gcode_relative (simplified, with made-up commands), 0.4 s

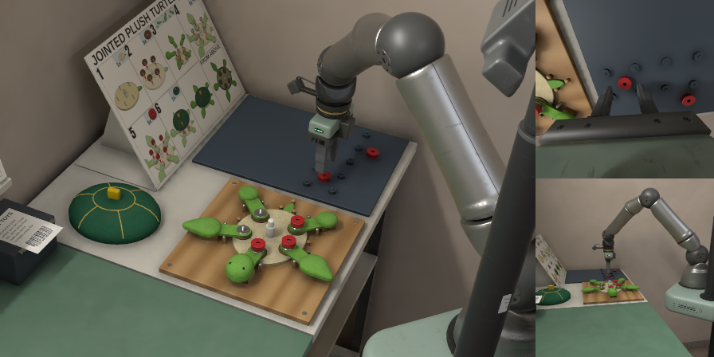R 567 61 44, 0 0 -100, 63 -78 0, 40. Base. Camera -707 787 1104, 72 -34 -61, -38 -92 6

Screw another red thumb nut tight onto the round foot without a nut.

G91 G1 X-0.2 Y0.0 Z-26.5
